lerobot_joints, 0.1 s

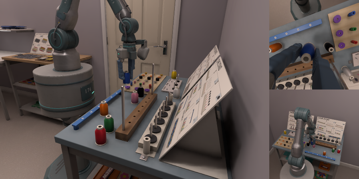R joints 6 20 127 0 32 34, 444 -40 136, 1 0 -100, 65 76 1, 36. Torso joints 236. Base. Camera 716 -834 395, -27 89 -37, 95 30 1
{"j1.pos": 5.6, "j2.pos": 20.1, "j3.pos": 127.3, "j4.pos": 0.4, "j5.pos": 32.2, "j6.pos": 34.4, "grip.pos": 40, "t1.pos": 235.9, "forward.pos": 0.0, "left.pos": 0.0, "turn_left.pos": 0.0}

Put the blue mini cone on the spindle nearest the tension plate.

{"j1.pos": 5.6, "j2.pos": 22.5, "j3.pos": 119.1, "j4.pos": 0.3, "j5.pos": 38.1, "j6.pos": 39.1, "grip.pos": 28, "t1.pos": 235.8, "forward.pos": 0.1, "left.pos": -0.1, "turn_left.pos": 0.0}
